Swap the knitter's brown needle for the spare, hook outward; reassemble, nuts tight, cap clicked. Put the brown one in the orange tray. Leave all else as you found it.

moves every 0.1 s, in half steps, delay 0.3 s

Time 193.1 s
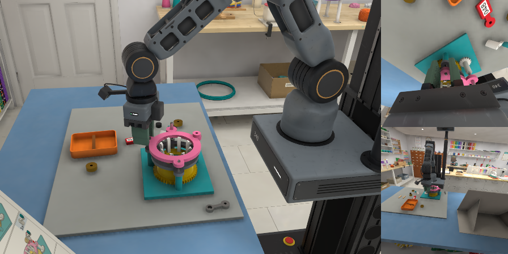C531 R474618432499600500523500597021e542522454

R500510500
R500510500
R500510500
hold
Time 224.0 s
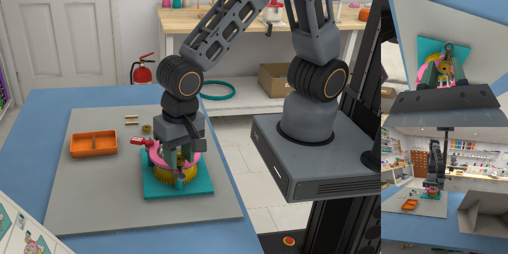C531 R497616409500600500423500436033e554517447

hold
hold
R500500500500508500500
R500500500502550501500
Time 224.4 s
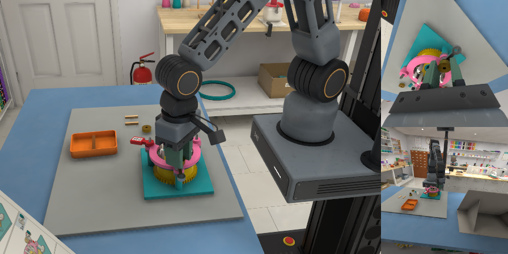C531 R496616410501600500449500414025e554517447

R500500500502596501500
R500500500501620503500
R500500500502624501500
R500500500502624501500
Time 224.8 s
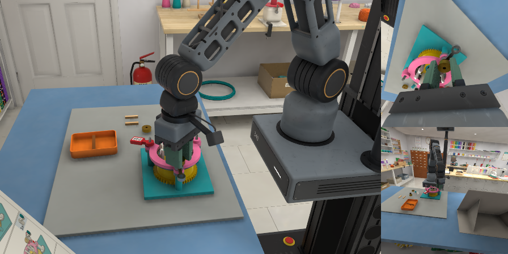C531 R497616410501600500437500422025e554517447

R500500500502624501500
R500500500502624501500
R500500500502626501500
R498500499502626501500
